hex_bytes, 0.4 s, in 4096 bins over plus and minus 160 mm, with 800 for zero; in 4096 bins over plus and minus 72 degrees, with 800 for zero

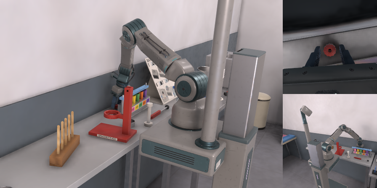R -95 677 1954, -21 97 14, 55 -1 83, 46. Base. Camera 701, 2 30 95, 100 -7 0

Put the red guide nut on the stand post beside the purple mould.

7F280483B800800800941800800800
